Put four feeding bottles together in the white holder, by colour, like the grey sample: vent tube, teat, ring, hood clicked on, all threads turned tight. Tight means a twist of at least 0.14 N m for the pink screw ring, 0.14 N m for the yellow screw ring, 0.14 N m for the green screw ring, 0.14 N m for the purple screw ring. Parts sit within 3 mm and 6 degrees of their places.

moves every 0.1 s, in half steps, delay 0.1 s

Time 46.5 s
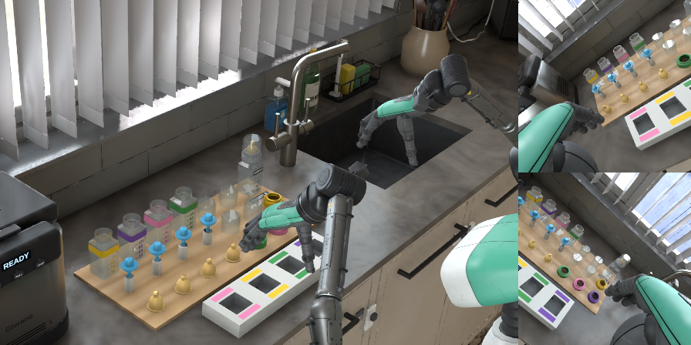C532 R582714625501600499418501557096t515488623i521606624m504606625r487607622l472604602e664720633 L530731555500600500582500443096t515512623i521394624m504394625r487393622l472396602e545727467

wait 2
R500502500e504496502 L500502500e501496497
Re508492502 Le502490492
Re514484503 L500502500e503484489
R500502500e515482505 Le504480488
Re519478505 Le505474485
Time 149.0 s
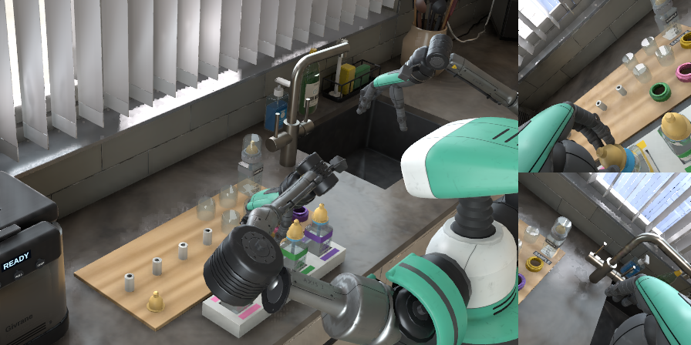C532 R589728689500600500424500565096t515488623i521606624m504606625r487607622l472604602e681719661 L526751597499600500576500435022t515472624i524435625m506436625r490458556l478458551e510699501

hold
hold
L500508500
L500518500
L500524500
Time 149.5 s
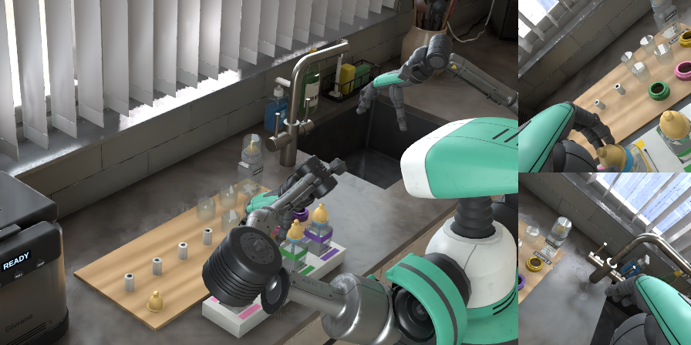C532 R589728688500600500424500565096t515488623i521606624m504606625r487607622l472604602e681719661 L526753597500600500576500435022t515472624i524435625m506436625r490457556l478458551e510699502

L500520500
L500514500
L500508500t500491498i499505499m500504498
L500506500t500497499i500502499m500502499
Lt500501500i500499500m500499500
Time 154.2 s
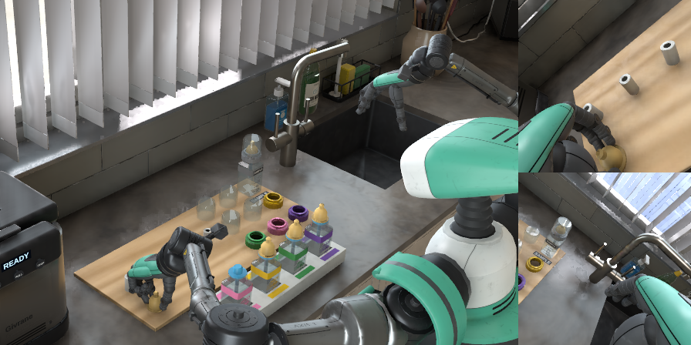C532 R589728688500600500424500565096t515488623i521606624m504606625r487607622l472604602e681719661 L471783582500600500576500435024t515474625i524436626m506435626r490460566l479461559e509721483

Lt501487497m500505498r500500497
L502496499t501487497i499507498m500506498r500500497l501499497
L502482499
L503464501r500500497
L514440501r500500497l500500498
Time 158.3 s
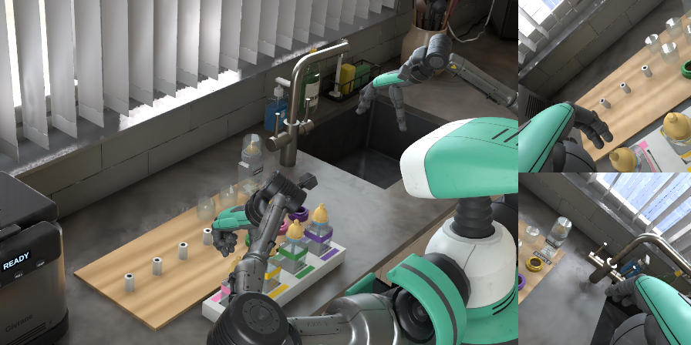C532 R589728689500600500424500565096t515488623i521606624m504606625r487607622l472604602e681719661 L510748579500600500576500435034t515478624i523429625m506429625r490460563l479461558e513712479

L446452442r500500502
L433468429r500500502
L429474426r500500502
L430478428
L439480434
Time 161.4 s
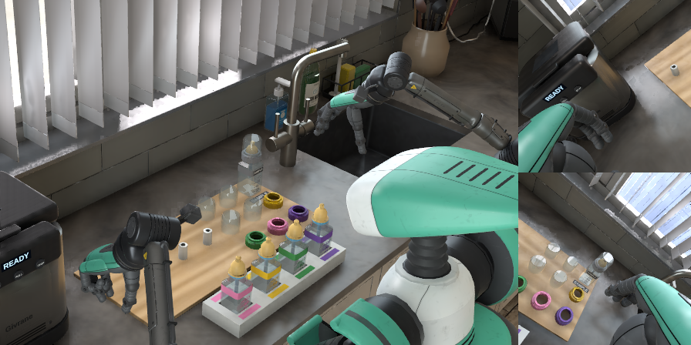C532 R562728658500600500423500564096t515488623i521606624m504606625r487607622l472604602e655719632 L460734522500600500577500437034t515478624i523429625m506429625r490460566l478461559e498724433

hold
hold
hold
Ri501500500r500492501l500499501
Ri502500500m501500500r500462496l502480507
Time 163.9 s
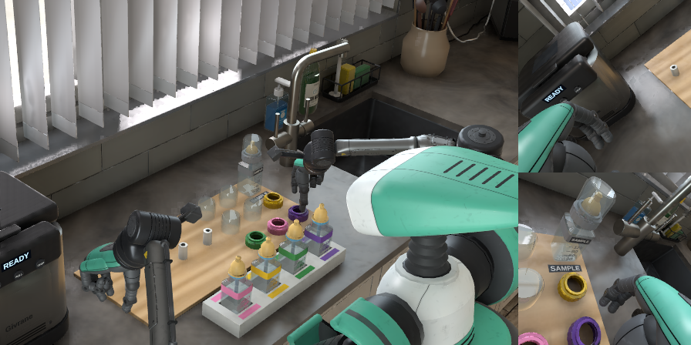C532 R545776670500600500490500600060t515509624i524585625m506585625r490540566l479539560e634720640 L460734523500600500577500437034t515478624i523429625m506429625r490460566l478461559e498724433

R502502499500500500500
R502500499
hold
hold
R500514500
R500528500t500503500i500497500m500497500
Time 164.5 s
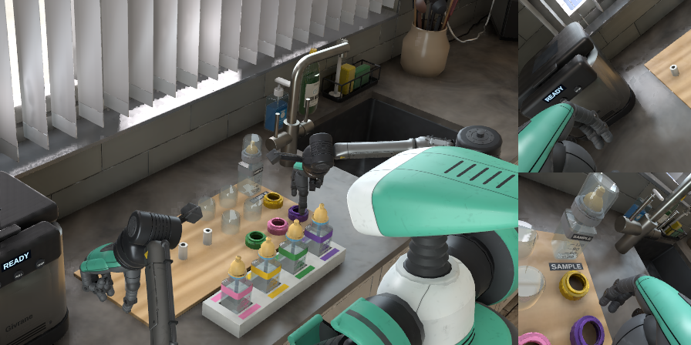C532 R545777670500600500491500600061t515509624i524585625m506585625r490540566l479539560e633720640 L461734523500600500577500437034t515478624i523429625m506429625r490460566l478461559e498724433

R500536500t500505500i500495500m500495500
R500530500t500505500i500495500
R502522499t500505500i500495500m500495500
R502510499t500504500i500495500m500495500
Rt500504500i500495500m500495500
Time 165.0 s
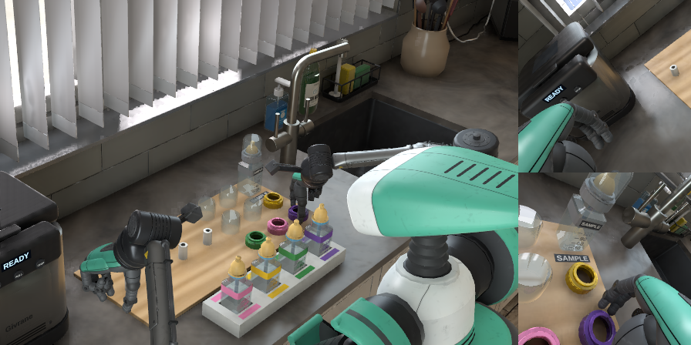C532 R545784670500600500491500600051t515514624i524580625m506580625r490540566l479539560e633722640 L461734523500600500577500437034t515478624i523429625m506429625r490460566l478461559e498724433

R500500500t500504500i500495500m500495500
Rt500504500i500495500m500495500
Rt500499500i500499500m501500500
R500500500t500510499i499496500m500496499r500500499l500500499
Rt501520496i499492498m500492497r500500497l501500497
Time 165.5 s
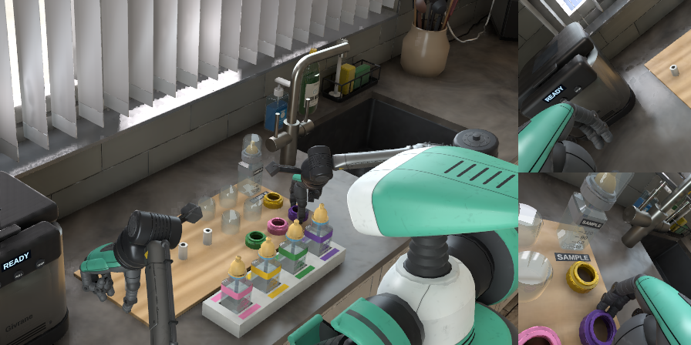C532 R546785670500600500491500600045t515515625i524575626m506575626r490540566l479539560e633723640 L461734523500600500577500437034t515478624i523429625m506429625r490460566l478461559e498724433

Rt502528493i499488497m500488496
Rt502525494i499487497m500488496r500500497
Rt502526494i498485497m500486496r500500497l501500497
Rr500500497
R500488500r500500497
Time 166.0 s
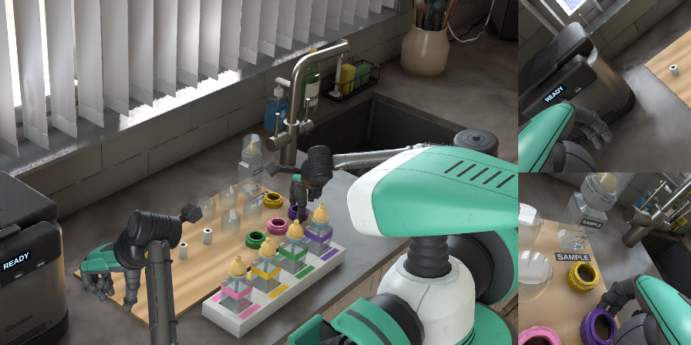C532 R545785670500600500491500600041t515518624i524574625m506574625r490540562l479539556e633723640 L461734523500600500577500437034t515478624i523429625m506429625r490460566l478461559e498724433

R500468500i498486497r500500497l500500498
R501440497
R501412494r500501497l500500498
R505402478500484500500
R512406450500456500500
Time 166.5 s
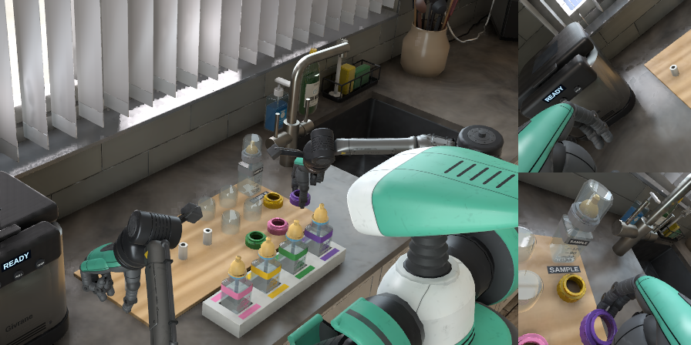C532 R546771670500600500490500600041t515518624i524574625m506574625r491540558l479539553e634720640 L461734523500600500577500437034t515478624i523429625m506429625r490460566l478461559e498724433

R518420426500432500500t503526493r499501499l500501499
R521432412500418500500
R521440405499414498500
R520442403501412497500r500501499l500501499
R518446404499410498500
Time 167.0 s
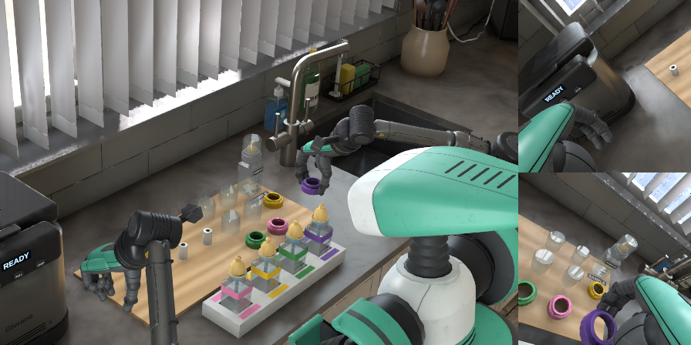C532 R550752649500600500433500574041t516518624i524574625m506574625r490541557l479540552e649721635 L461734523500600500577500437034t515478624i523429625m506429625r490460566l478461559e498724433

R520452406499410498500
R517474424498428501500r500502499l500501499
R509506454498460501500
R504522479497484499500
hold
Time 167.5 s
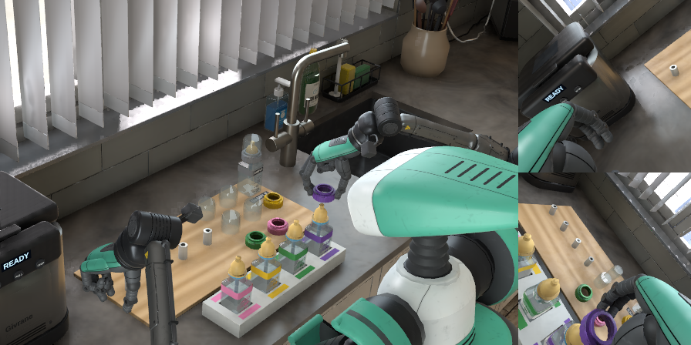C532 R554746631500600501403500525041t516518624i524574625m506574625r490543555l478542551e658724632 L461734522500600500577500437034t515478624i523429625m506429625r490460566l478461559e498724433

hold
R500500500
R500500500
hold
hold
R498502501
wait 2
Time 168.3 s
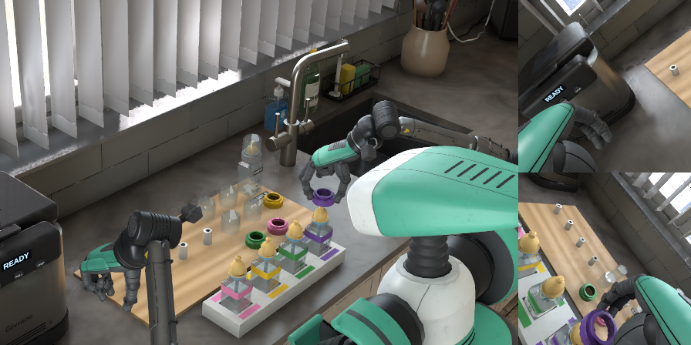C532 R554748631500600500403500524041t516518624i524574625m506574625r490543555l478542550e658724631 L461734523500600500577500437034t515478624i523429625m506429625r490460566l478461559e498724433

hold
R499512498499500498500
R496526500499500494500
R494538501497500488500
R492542502497500483500e477486509
R492538502497500483500
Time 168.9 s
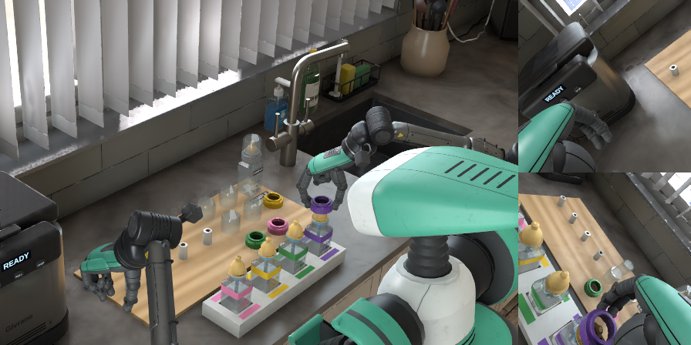C532 R553753631506600498403506524041t516518624i524574625m506574625r490543555l478542550e656724632 L461734523500600500577500437034t515478624i523429625m506429625r490460566l478461559e498724433

R494528501497500488500
R497522499498500492500t501526493m500487496
R500510500
R506504499
R510502496500500504500
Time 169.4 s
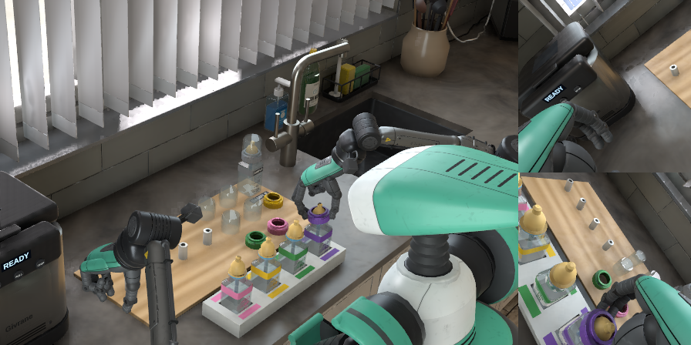C532 R553759631514599497404515524041t515518624i524574625m506574625r490543555l478542550e653722634 L461734523500600500577500437034t515478624i523429625m506429625r490460566l478461559e498724433

R512504497505500516500
R511506498508504528500
R506506499506516522500
R502506499502534511500
R498504501498566501500
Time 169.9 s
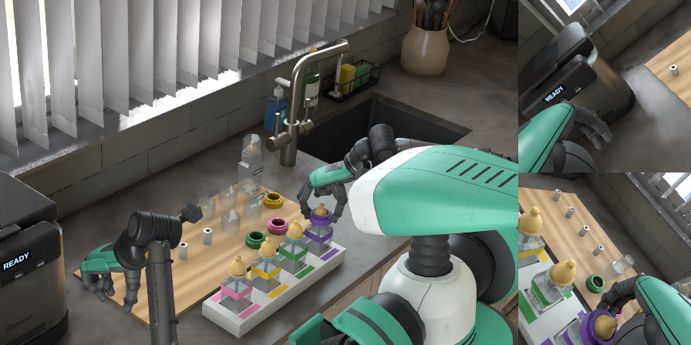C532 R554760631499600500405499531041t514518624i524574625m506574625r490543555l478542550e661727630 L461734522500600500577500437034t515478624i523429625m506429625r490460566l478461559e498724433

R497504499499594498500
R497504499499608498500e424460533
R499504498498612501500
R500504500500614500500t504526494e390446530
R499504498499612498500
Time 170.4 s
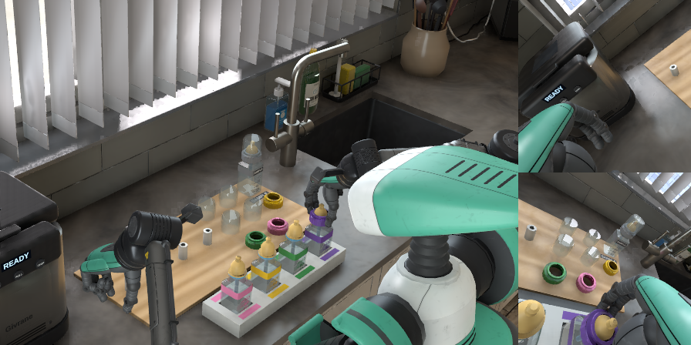C532 R554760631499600500461500592040t514518624i524574625m506574625r490543555l478542550e648720636 L461734523500600500577500437034t515478624i523429625m506429625r490460566l478461559e498724433

R497504499499612498500e382438507
R496506498497612499500e397418488
R499506498499612498500e407404471
R501506497499612498500t505526494e418414461
R500504500497614499500e428436462
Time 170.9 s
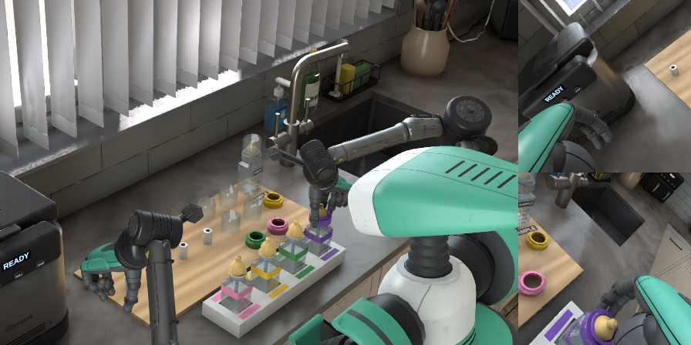C532 R554760631499600501555500583041t514518624i524574625m506574625r490543555l478542550e621702636 L461734522500600500577500437034t515478624i523429625m506429625r490460566l478461559e498724433

R498504501498614501500
R498504501498612501500e458498493
R498506501498612501500
R498506501498612501500
R498506501498612501500
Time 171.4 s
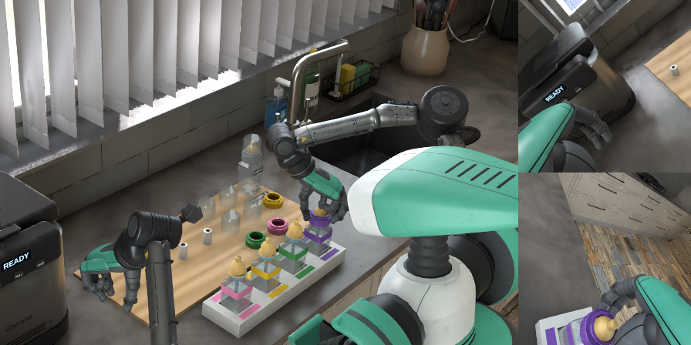C532 R554761631500600501600500499041t515518624i524574625m506573625r490543555l478542550e608695631 L461734522500600500577500437034t515478624i523429625m506429625r490460566l478461559e498724433

R499506503498612504500
R499506503499614503500
R501506502499614503500
R501506502499612503500m499488497e571532520
R501506502499612503500e584546521
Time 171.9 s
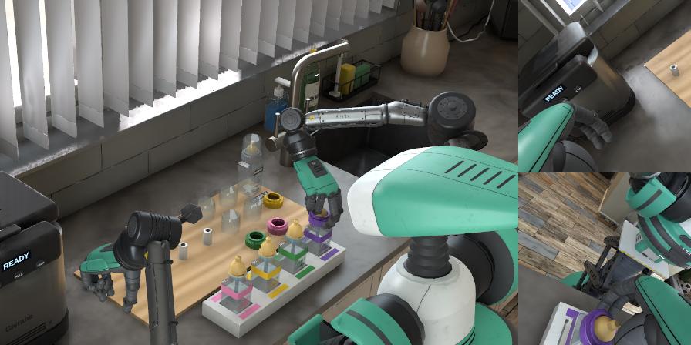C532 R554761631500600500554500416041t516518624i524574625m506573624r490543555l478542550e614700634 L461734522500600500577500437034t515478624i523429625m506429625r490460566l478461559e498724433

R502506503499614503500e599556516
R502506503499614503500
R502506503499612503500e606554496
R501506502501612502500
R502506503500614500500t502521496i499490499m501492499
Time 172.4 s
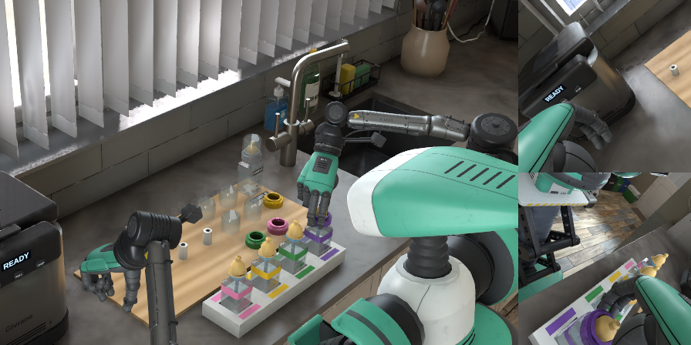C532 R553761631500600500459500409040t516518624i524574625m505573624r490543555l478542550e638711637 L461734522500600500577500437034t515478624i523429625m506429625r490460566l478461559e498725433

R501506502500614500500t500507499i500497499m500497499
R501506502499606503500t500499500i500501500m499500500
R501504502499568503500t500498500m500501500
Rt501498500i499501500m500501500
Rt501498500i500502500m500502500
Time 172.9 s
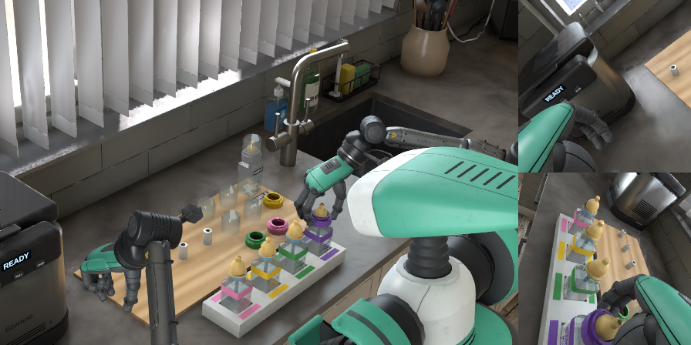C532 R554761631499600500406499465045t515516624i524576625m505575625r490543555l478542550e657723632 L461734522500600500577500437034t515478624i523429625m506429625r490460566l478461559e497725433

Rt501496500i500505500m500505500r500499501l500499501
Rt500497500m501504500r500499502l501497503
Rt499498500i500503500m501503500r500498506l500499504
R502500499502478499500t499500500r500499504l501498504
R502502499502436499500t499501500r500498507l501499505
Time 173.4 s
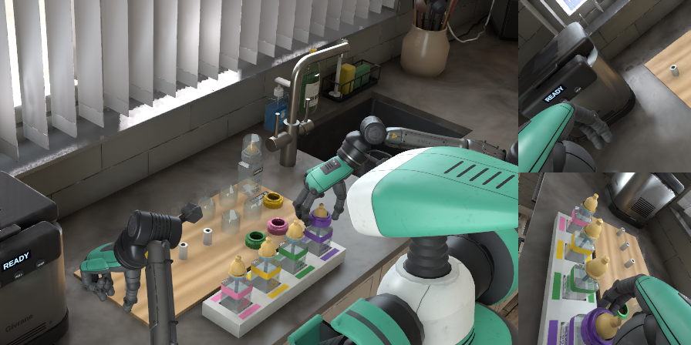C532 R554762631499600500407500464053t516512624i524580625m506579625r490542559l478540554e658723632 L461734523500600500577500437034t515478624i523429625m506429625r490460566l478461559e497725433

R500502500501404497500m501501500l501499504
R496500500499392498500r500499505l500500503
R497498499500392500500
R499500498500392500500l500500502
R500500500500390500500
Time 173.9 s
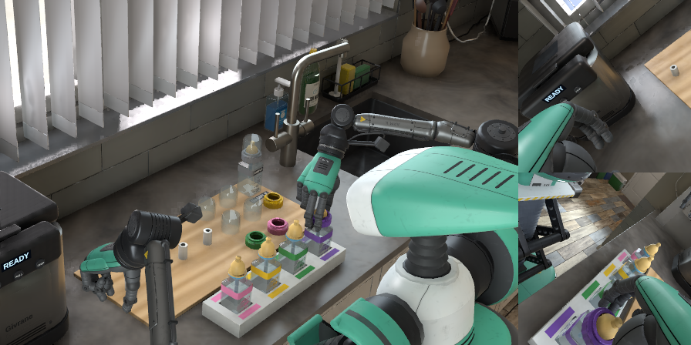C532 R554762631500600500466500406052t515513624i524581625m507580625r490540566l478539558e642715637 L460734523500600500577500437034t515478624i523429625m506429625r490460566l478461559e497725433

R500500500502390499500
R499500498502390499500e411478501
R500500500501392497500
R500500500502392499500
R500500500503392498500e444470485
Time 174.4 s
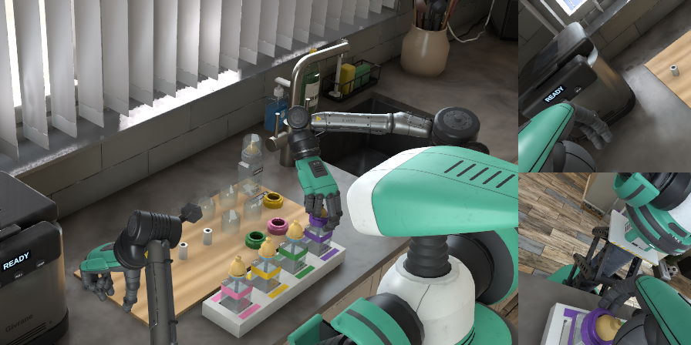C532 R554762631499600499558500419052t515513624i524581625m507580625r490540566l479539560e619710638 L460734523500600500577500437034t515478624i523429625m506429625r490460566l478461559e498724433

R500500500503390498500e453452477
R501498502503390498500e467444473
R500498500502392499500e486454478
R500498500503392501500e498454478
R501500502502390499500
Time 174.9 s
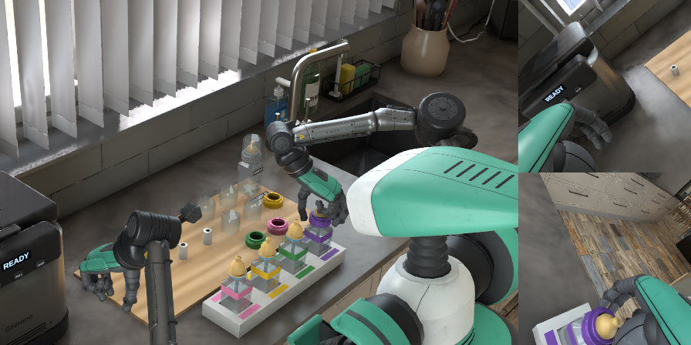C532 R553762631500600500600500503052t515513624i524581625m507580625r490540566l479539560e609700634 L460734522500600500577500437034t515478624i523429625m506429625r490460566l478461559e497725433

R501498502502390499500e529480494
R500498500500392500500
R500500500500392500500
R502500499502392499500e571510508
R502498499502392499500
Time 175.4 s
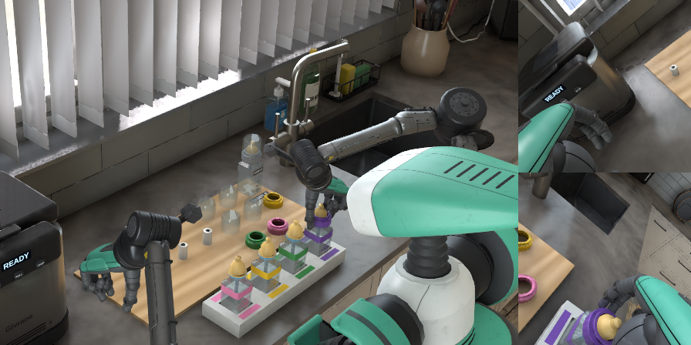C532 R553762631499600500553501585052t515513624i524581625m507580625r490540566l479539560e618696633 L461734522500600500577500437034t515478624i523429625m506429625r490460566l478461559e497725433

R502498499502392499500
R500500500502392499500
R500500500502392499500t500505500i500495500m500496500e611586505
R501500502502392499500
R504500502502416499500t500505500m500496500
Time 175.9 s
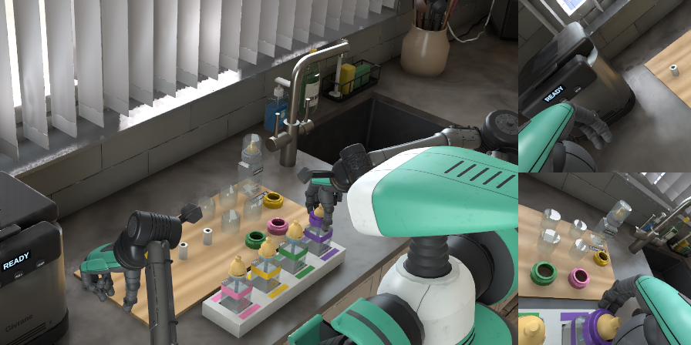C532 R553762631500600500451500587046t515516624i524577625m507578625r490540566l479539560e648713634 L461734523501600500577500437034t515478624i523429625m506429625r490460566l478461559e498725433

R502498503500456500500t500504500i500496500m500496500
R500500500498496501500t500499500i500496500m500499500
R497500499498522501500t499500500i500500501
R499502498498552501500t500511498i499497499m500496499r500500499l500500498
R500502500498584501500t502522496i499493499m499491498r500500497l501500497
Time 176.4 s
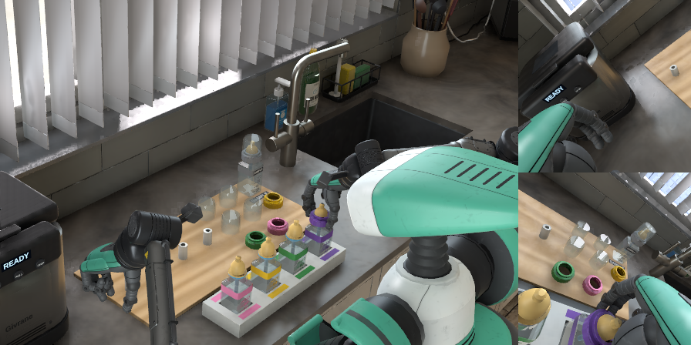C532 R553762631499600500444500583045t515516624i524575626m507576625r490540566l479539560e651717634 L461734522500600500577500437034t515478624i523429625m506429625r490460566l478461559e497725433

R500500500498604501500t503527494i499488497m499488497e393424509
R497500499500612500500t503524494r500500497l501501497e382420500
R498500501499614498500t503525494i499486498m500486497r500500497
R500500500499614498500l501500498e397458488
R500500500498614501500r500500497l500500498e412466483
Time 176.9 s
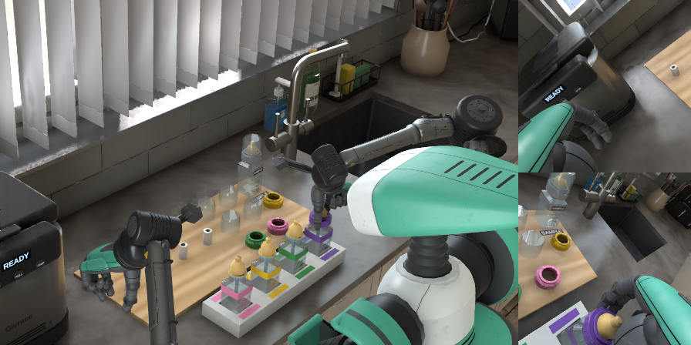C532 R554762631499600500534500594040t515519624i524574625m506575625r490540562l479540556e627701635 L460734522500600500577500437034t515478624i523429625m506429625r490460566l478461559e498724433

R502502499498614501500i498487497r500500497l500500498e427464477
R502502499498614501500
R500502500498614501500r500501497l500501498e455498492
R500502500498614501500
R500502500498614501500
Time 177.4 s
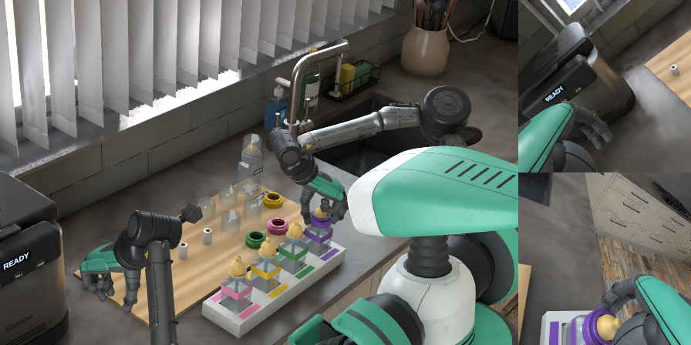C532 R554762631500600501598500520040t515519624i524574625m506575625r491540558l479540553e610695631 L461734522500600500577500437034t515478624i523429625m506429625r490460566l478461559e498724433

R500502500498612501500
R500502500499612503500t502526493r499501499l500501499
R500502500499614503500
R501502502499614503500
R501504502499614503500e573532519
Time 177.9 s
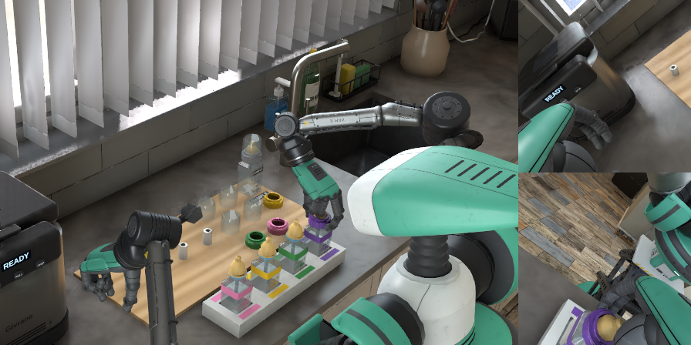C532 R554762631501600501569500428040t515519624i524574625m506575625r490542556l478541551e612699634 L461734522500600500577500437034t515478624i523429625m506429625r490460566l478461559e498724433

R501502502499614503500r500502499e591544519
R501502502499614503500e598552515
R501502502499612503500e605554506
R501502502499588503500
R499502503501548502500t507526494m499487496
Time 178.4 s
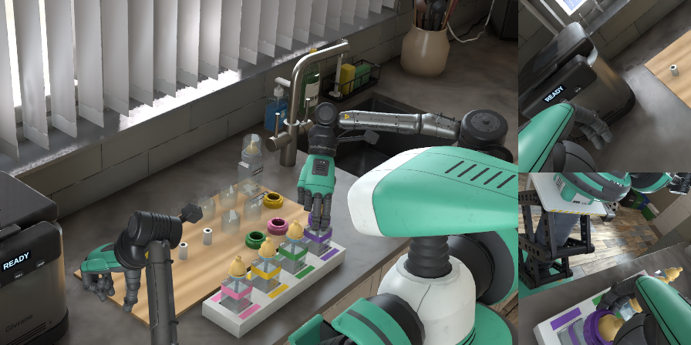C532 R554762631500600499477500403040t512519624i524573625m507576625r490543556l478542551e633710638 L461734522500600500577500437034t515478624i523429625m506429625r490460566l478461559e498725433

R498502501
Rt512526494m498485496
hold
R498500501500500500500t513527493
hold
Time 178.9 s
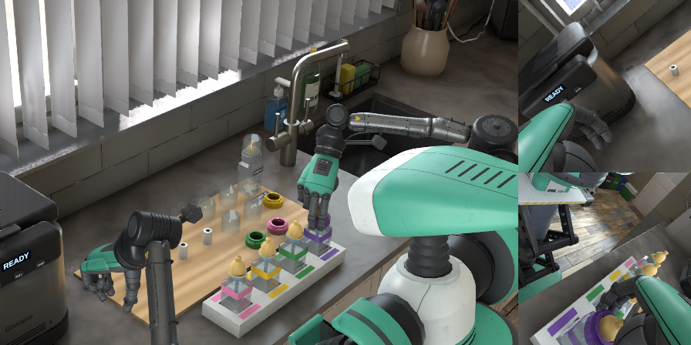C532 R554762631500600499466500406040t510519624i525572625m507576625r490543556l478542551e639712637 L461734522500600500577500437034t515478624i523429625m506429625r490460566l478461559e498724433

Rt514527493
hold
R498500501503504501500t509517497i498493499m499491498
R498502501503510501500t501503500i500499500m500498500
R498502501501514502500t499499500i500501500m500501500
R499502503501512502500t500499500i500502500m500501500
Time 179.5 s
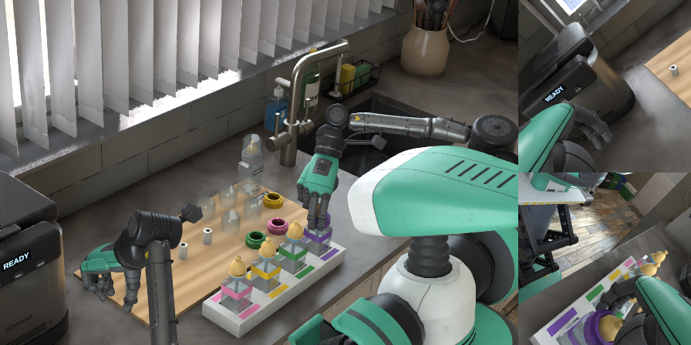C532 R554762631500600500465500406041t510518624i525573625m507576625r490543556l478542551e639712637 L461734522500600500577500437034t515478624i523429625m506429625r490460566l478461559e498724433

R499496503501500502500i499500500
R500482500502480499500t501500500i499500500m500501500
R500462500502454499500t501494500i499505500m500505500r500499501l500500501
R499440498502428499500t504489500i499512500m500510500r500498504l500500503
R498432501500408500500t504490500l500499503
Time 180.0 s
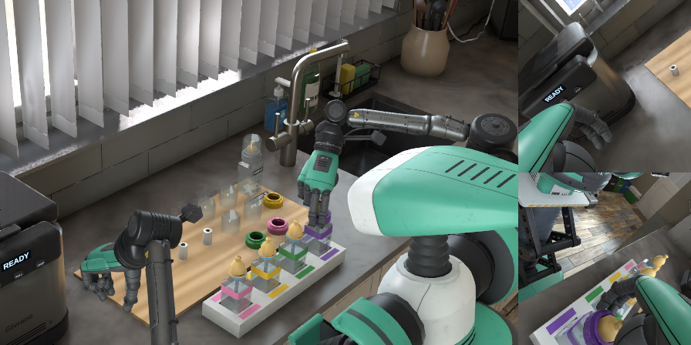C532 R554759631500600500475500403047t510515624i525576625m507579626r490543556l478542551e636711637 L461734523500600500577500437034t515478624i523429625m506429625r490460566l478461559e498724433

R495438508501398497500t504496500i500506500m500504500r500498506l501498506e404458493
R490454518501398497500i500501500r500500504l500499503e404464489
R483478529501408497500r500500504l500500503e412446472
R481500538501416497500r500500502l500500502e413420450
R479512550502416499500r500500502e409416436
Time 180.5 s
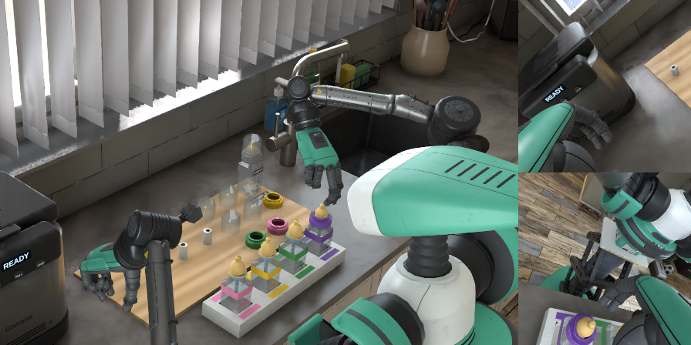C532 R552746635499600500555500417063t514508624i524586625m507586626r490541563l478540557e614701635 L461734523500600500577500437034t515478624i523429625m506429625r490460566l478461559e498724433

R474520565502406499500r500500502e412446441
R469530575502398499500r500500502l501500501e426486463
R467536579502394499500e448508485
R467538579502392499500l501499501
R468536578504392500500
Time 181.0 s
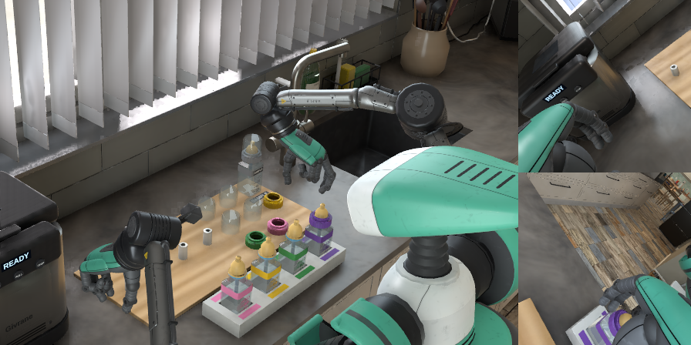C532 R544752651499600499599500485063t515508624i524586625m507586626r490541566l479540559e595691624 L460734522500600500577500437034t515478624i523429625m506429625r490460566l478461559e498724433

R468536578504392500500e514520519
R467534577503392501500e533532534
R467538577503392501500e551544544
R467540577503392501500e563556548
R470544570503402501500e559558543
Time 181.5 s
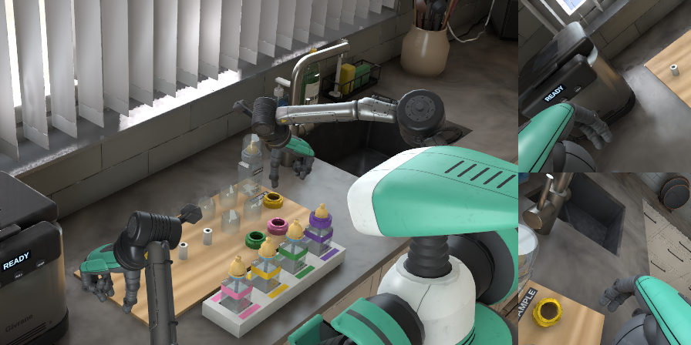C532 R535763672500600499562501578063t515508624i524586625m507586626r490541566l479539560e602701632 L460734522500600500577500437034t515478624i523429625m506429625r490460566l478461559e498724433

R478556556503422501500e543552532
R485560537504448502500e529538520
R491556520e511524510
R495538508501492502500
R498516501
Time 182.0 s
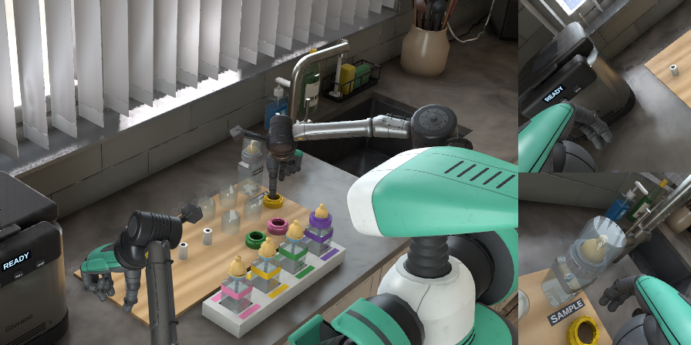C532 R531775683501600500518500598063t515508624i524586625m507586626r490541566l479539560e608709637 L461734523500600500577500437034t515478624i523429625m506429625r490460566l478461559e498725433

hold
hold
hold
R500514500
R502528499t500503500i500497500m500497500
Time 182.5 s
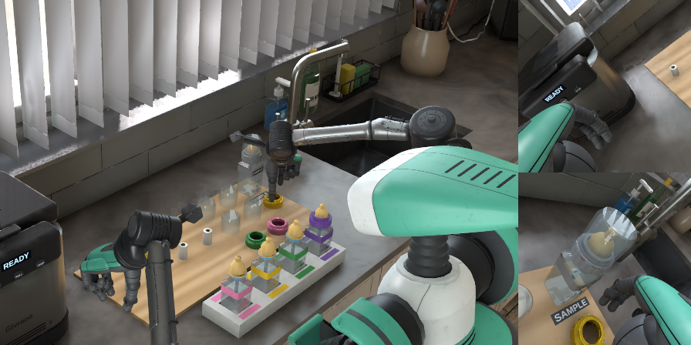C532 R531777683500600500517500598063t515508624i524586625m507586626r490541566l479539560e607710637 L461734523500600500577500437034t515478624i523429625m506429625r490460566l478461559e498724433

R502536499t500506500i500495500m500495500e499520506
R501530502m500495500e499518506
R500520500t500505500i500495500m500495500e499512503
R500508500t500504500i500495500m500494500
Rt500504500i500495500m500494500
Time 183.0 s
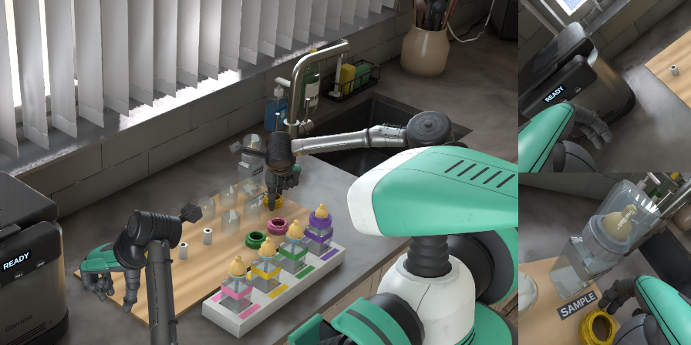C532 R531784683500600500517500598052t515513624i524581625m507581626r490541566l479539560e607713638 L461734523500600500577500437034t515478624i523429625m506429625r490460566l478461559e498724433

Rt500504500i500495500m500494500
Rt500504500i500495500m500494500
R500500500t500499500i500498500m500499500
Rt501509499i499496499m499496498r500500499l500500499
Rt502520496i499492498m499492497r500500497l500500498
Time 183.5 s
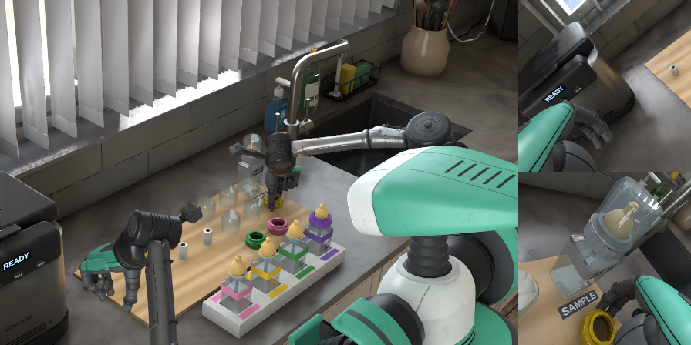C532 R531785683500600500517500598045t515515624i524575626m507574626r490541566l479539560e607713638 L461734523500600500577500437034t515478624i523429625m506429625r490460566l478461559e498724433

Rt502528494i498489498m499488496l501500497
Ri499488498r500500497
R500496500t502526494i499486497m500487496r500500497l501501497
R502478499r500500497
R501456494500498500500t501526494r500500497l500500498
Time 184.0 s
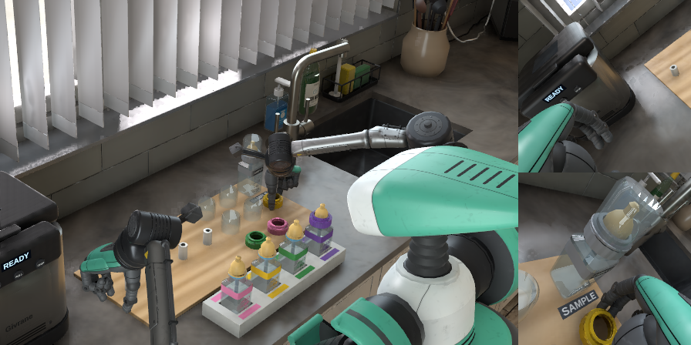C532 R531784683500600500517500598041t515518624i524574625m506573625r490540562l479539556e607713638 L461734523500600500577500437034t515478624i523429625m506429625r490460566l478461559e498724433

R499436472500484500500r500500497l500500498
R497426445500466500500
R495434419500450500500r500501497l500501498
R493448401500438500500
R493458394500432500500
